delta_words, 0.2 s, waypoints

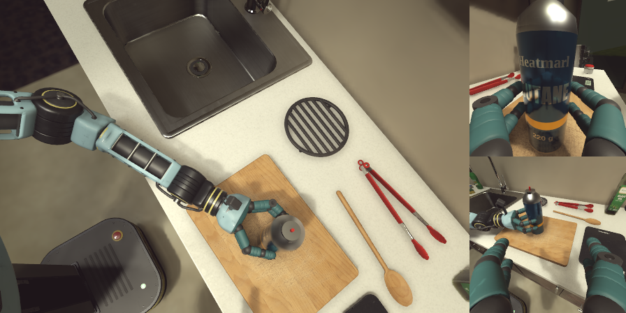R 71 549 -160, 45 48 75, 85 3 -53, 112, tips 19 -66 131, 19 66 131, -19 66 131, -19 -66 131. L 141 649 63, 87 1 -49, -49 0 -87, 64, tips 19 38 130, 19 -42 131, -19 -42 131, -19 38 131. Camera 744, 8 93 35, 100 -8 0

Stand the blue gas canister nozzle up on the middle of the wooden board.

R left 1 away 1 tipaway 0 L left 41 up 6 away 23 tipaway 4 tipleft 7 open 48t500527501i500475499m500475499r500528500
